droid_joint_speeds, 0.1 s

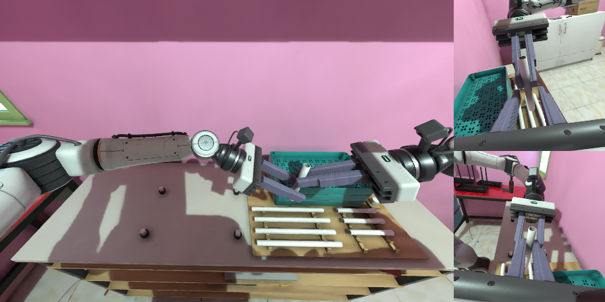R joints 98 87 -102 119 -32 50 -72, 393 -179 237, 17 89 -43, 98 -19 0, 13. L joints 84 22 -93 97 131 -31 126, 393 -179 195, -17 -90 -41, -98 18 0, 38. Torso joints 299. Base. Head 0 40. Camera 155 0 518, 77 0 -64, 0 -100 0

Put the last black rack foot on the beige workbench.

[0.00, 0.00, 0.00, 0.00, 0.00, 0.00, 0.00, 1.00, 0.00, 0.00, 0.00, 0.00, 0.00, 0.00, 0.00, 1.00, 0.000, 0.000, 0.000, 0.00, 0.00, 0.00]
